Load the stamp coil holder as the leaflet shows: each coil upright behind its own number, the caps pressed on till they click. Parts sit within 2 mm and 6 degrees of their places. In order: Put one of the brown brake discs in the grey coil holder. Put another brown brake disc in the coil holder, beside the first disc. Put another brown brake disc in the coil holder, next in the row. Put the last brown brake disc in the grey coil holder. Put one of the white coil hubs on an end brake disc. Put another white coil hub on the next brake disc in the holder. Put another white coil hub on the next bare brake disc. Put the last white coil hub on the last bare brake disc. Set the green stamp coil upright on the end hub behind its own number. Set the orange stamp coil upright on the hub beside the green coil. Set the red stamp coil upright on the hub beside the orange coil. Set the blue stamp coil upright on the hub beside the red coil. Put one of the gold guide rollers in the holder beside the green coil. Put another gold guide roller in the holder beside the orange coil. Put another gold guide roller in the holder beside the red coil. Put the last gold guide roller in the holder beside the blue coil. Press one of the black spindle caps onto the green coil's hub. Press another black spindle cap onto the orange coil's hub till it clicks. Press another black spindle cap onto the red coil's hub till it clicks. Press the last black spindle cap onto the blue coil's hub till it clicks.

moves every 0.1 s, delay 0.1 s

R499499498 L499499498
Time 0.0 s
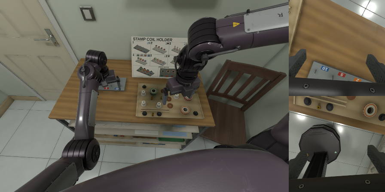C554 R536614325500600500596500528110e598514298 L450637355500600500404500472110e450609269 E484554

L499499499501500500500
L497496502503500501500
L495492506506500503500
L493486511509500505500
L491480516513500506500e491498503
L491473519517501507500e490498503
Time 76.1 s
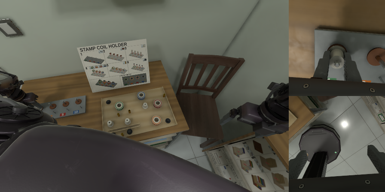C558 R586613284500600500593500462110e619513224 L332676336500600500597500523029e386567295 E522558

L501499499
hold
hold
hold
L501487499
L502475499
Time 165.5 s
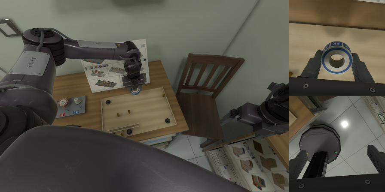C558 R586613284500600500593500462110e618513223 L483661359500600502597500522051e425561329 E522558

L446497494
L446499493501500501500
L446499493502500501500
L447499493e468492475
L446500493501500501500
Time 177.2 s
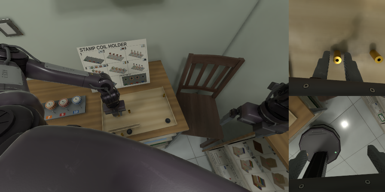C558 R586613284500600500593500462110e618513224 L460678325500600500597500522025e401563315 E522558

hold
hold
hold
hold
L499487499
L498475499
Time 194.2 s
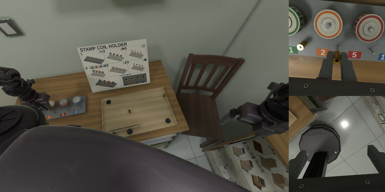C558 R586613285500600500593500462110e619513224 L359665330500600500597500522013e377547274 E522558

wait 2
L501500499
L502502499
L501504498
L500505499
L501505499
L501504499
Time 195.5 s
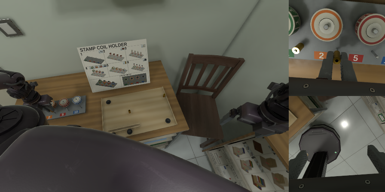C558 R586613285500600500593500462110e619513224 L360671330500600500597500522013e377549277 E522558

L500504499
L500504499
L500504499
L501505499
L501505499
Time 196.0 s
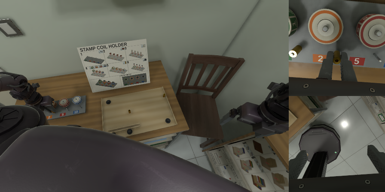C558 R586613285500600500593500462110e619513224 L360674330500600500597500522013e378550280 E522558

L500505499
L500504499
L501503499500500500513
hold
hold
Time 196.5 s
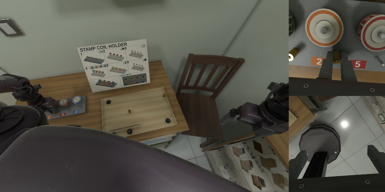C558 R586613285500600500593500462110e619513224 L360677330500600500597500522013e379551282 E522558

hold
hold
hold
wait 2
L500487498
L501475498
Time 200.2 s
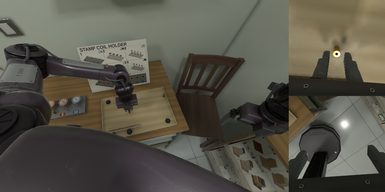C558 R586613284500600500593500462110e618513224 L476672331500600500597500522026e411568321 E522558

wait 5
L499500499
hold
hold
hold
L500506499
L500513499
L500514498
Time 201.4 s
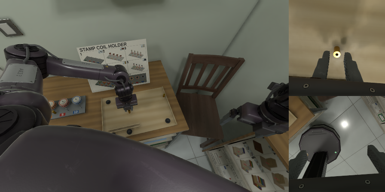C558 R586613284500600500593500462110e618513224 L476673332500600500597500522026e411568321 E522558

L500511499
L500506499
hold
hold
L499499499500500500474
hold
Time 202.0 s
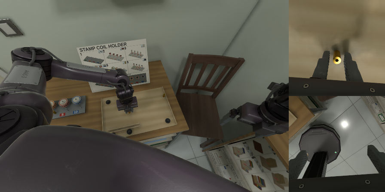C558 R586613284500600500593500462110e618513224 L476678331500600500597500522026e413570321 E522558

hold
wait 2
L500500499
hold
hold
L500488499
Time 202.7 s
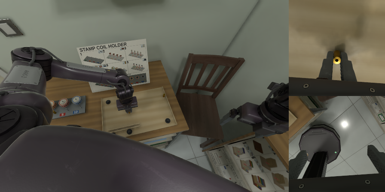C558 R586613284500600500593500462110e618513224 L476678331500600500597500522012e413570321 E522558

L498476499
L492466500
L483461499
L471467500e473479485
L460478500
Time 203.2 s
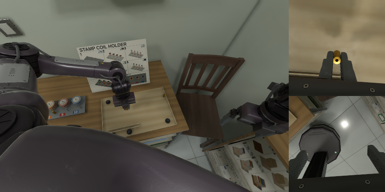C558 R586613284500600500593500462110e618513224 L472664331500600500597500522012e406564318 E522558

L453488500
L449496500
L448499501
L448500501
L449499500
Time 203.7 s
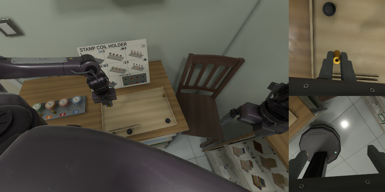C558 R586613284500600500593500462110e618513224 L447658332500600500597500522012e388556301 E522558

L449499500
L449499500
L449500501
L449499501
L449499501
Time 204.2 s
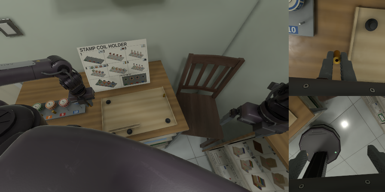C558 R586613284500600500593500462110e618513224 L419659333500600500597500522012e379551284 E522558

L449499500e494497482
L450499500e496499484
L452501500
L454503500
L463506500
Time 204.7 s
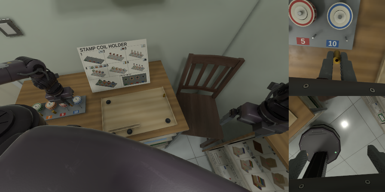C558 R586613285500600500593500462110e618513224 L391659334501600500597500522012e376549274 E522558

L474510500
L487512500
L496511498
L500506498
hold
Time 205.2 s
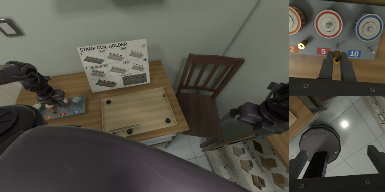C558 R586613285500600500593500462110e619513224 L379665334500600500597500522012e377549275 E522558

hold
hold
L501499499
hold
hold
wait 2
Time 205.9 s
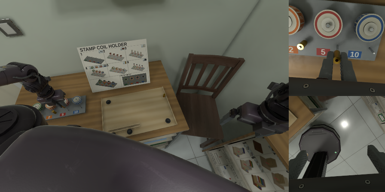C558 R586613284500600500593500462110e618513224 L379665334500600500597500522012e377549276 E522558

hold
hold
L502498499
hold
L501499499
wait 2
L500501498
L500503498
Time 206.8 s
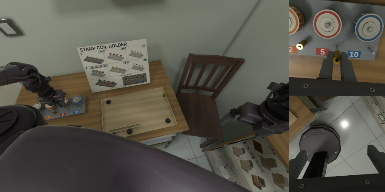C558 R586613285500600500593500462110e618513224 L379665334500600500597500522012e377549276 E522558

L501504499
L501504499
L500504499
L500504499
L501504499
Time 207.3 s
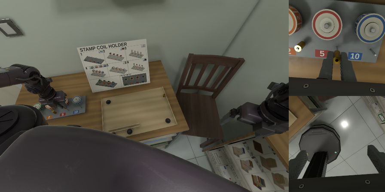C558 R586613285500600500593500462110e618513224 L379668334500600500597500522012e377549277 E522558

L501504499
L500504499
L500504499
L500503499
L501503499
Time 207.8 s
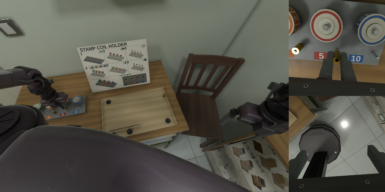C558 R586613284500600500593500462110e618513224 L379671334500600500597500522012e378550279 E522558

L501504499
L500504499
L500504499
L500504499
L501504499
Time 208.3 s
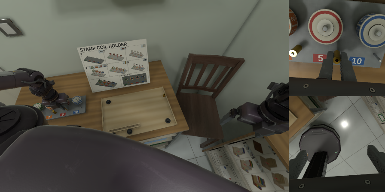C558 R586613285500600500593500462110e618513224 L379674334500600500597500522012e378551281 E522558

L501504499
L500504499
L500504499500500500513
hold
hold
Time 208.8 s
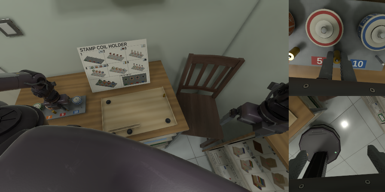C558 R586613285500600500593500462110e618513224 L379676334500600500597500522012e379552283 E522558

hold
hold
hold
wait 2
L501487498
L501475498
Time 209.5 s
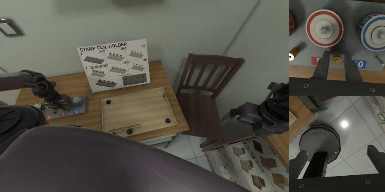C558 R586613284500600500593500462110e618513224 L379676334500600500597500522025e379552283 E522558

L505470500
L512472501e495497486
L526479504e497503494
L540487506e501504504
L549493508
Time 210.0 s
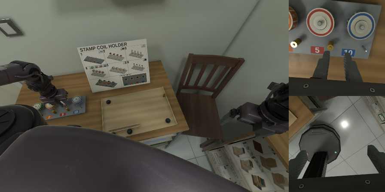C558 R586613285500600500593500462110e619513224 L385663335500600500597500522025e377550276 E522558

L552498508
L553499508
L552499508
L552499508
L552499508
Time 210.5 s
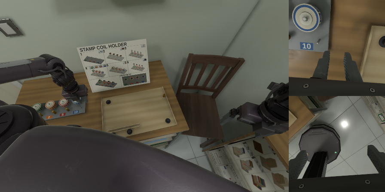C558 R586613284500600500593500462110e618513224 L412662340500600500597500522025e380552286 E522558

L552499508
L553499508
L553499508
L552499507e529508535
L552499508e533507535
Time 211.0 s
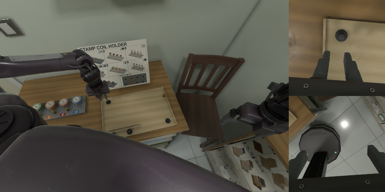C558 R586613284500600500593500462110e618513224 L441662345500600499597500522025e390558304 E522558

L552499508501500500500e536508533
L552499508e537507530
L552499508
L552499508
L552499508
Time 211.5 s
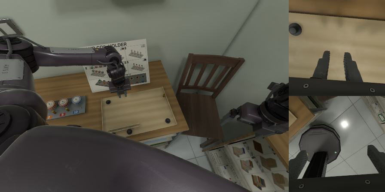C558 R586613284500600500593500462110e618513224 L470662350500600500597500522025e409561321 E522558

L552499508
L551499508
L551499507
L552499508
L551499508
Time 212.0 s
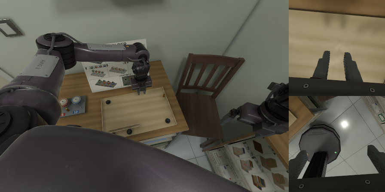C558 R586613284500600500593500462110e618513224 L498662355500600500597500523025e434565330 E522558

L551500508
L550502508
L547506507
L536514505
L523520504
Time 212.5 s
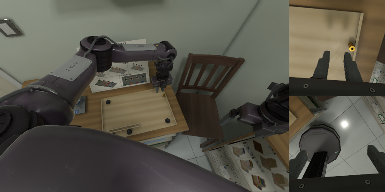C558 R586613284500600500593500462110e617513223 L526663360500600500597500523025e464568330 E522558

L510519502
L502514500
L498507500
hold
hold
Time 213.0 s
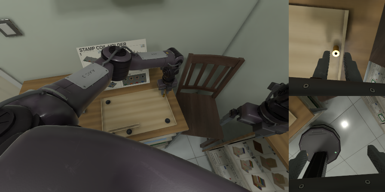C558 R585613284500600500593500462110e617513223 L533672361500600500597500523025e475572325 E522558

hold
hold
hold
hold
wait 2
L496499499
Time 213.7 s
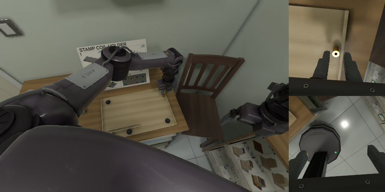C558 R586613284500600500593500462110e617513223 L533672361500600500597500522025e475573325 E522558

L495499499
hold
hold
L499500498
L499506498
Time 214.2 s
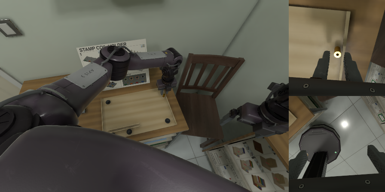C558 R586613284500600500593500462110e617513223 L532672361500600500597500522025e474572325 E522558

L499512498
L499513499
L499511499
L498507498
hold
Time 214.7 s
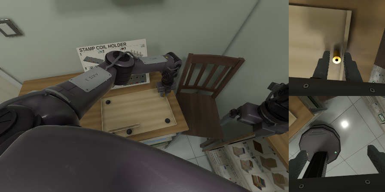C558 R586613284500600500593500462110e617513223 L532678361500600500597500523025e477576323 E522558

hold
L498498499500500500475
hold
hold
hold
hold
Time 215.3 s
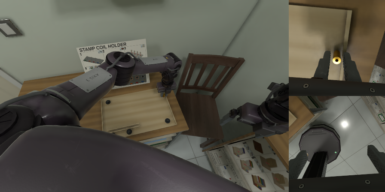C558 R586613284500600500593500462110e617513223 L533678361500600500597500522015e478576323 E522558

hold
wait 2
L498487499
L496474498
L489464497e478479515
L480461495
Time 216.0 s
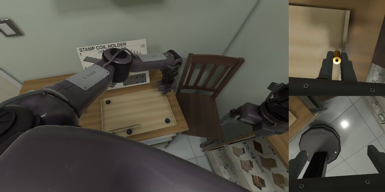C558 R585613284500600500593500462110e617513223 L532673361500600500597500522012e474573325 E522558

L467467494
L456478492
L449489491
L447496491
L447500490
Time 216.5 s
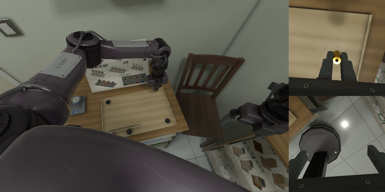C558 R586613284500600500593500462110e617513223 L514658358500600501597500522012e449564332 E522558

L447500490
L447500490
L447500490
L447500490e457491484
L447499490
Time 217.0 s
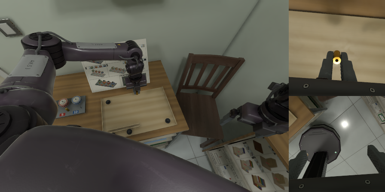C558 R586613284500600500593500462110e618513223 L485658353500600500597500522012e421563327 E522558

L448499491
L448500490
L448499490
L448499491
L448500491
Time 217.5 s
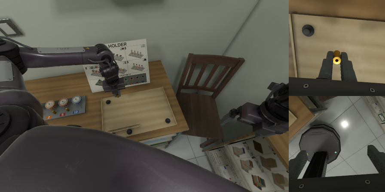C558 R586613284500600500593500462110e618513224 L457658348500600500597500522012e399559313 E522558

L448500490
L448499490
L448499490
L448499490
L448499490
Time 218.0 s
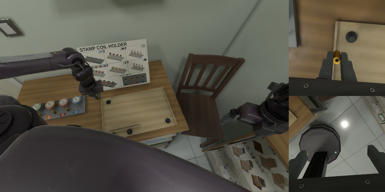C558 R586613284500600500593500462110e618513224 L428659344500600500597500522012e384554295 E522558

L450500491
L452502491
L461506492
L472510494
L485512496
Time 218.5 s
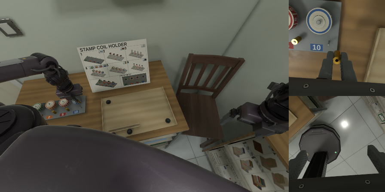C558 R586613285500600500593500462110e618513224 L402660339500600500597500522012e378550281 E522558

L495512498
L501507499
hold
hold
hold
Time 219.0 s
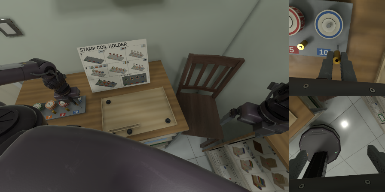C558 R586613284500600500593500462110e618513224 L398665338500600500597500522012e379551282 E522558

hold
L500499499
hold
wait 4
L503499499
hold
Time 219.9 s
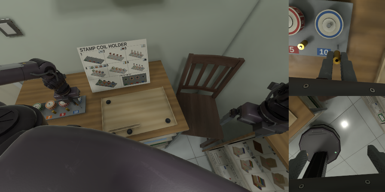C558 R586613284500600500593500462110e618513224 L398665339500600500597500522012e379551282 E522558

L502499499
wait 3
L500500499
L501502499
L501504499
L500504498
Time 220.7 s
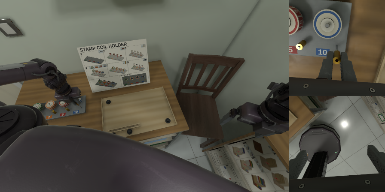C558 R586613284500600500593500462110e618513224 L399666339500600500597500522012e379551283 E522558

L500504498
L501504499
L501504499
L500504499
L500504499
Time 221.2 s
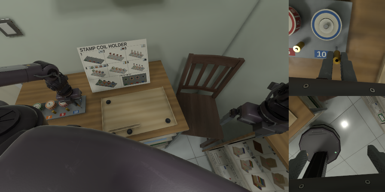C558 R586613284500600500593500462110e618513224 L399669339500600500597500522012e379552284 E522558

L501504499
L501504499
L501504499
L501504499
L501504499
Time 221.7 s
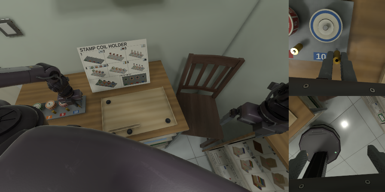C558 R586613284500600500593500462110e618513224 L399672339500600500597500522012e380552286 E522558

L500504499
L500503499
L501503499
L501504499
L501504499
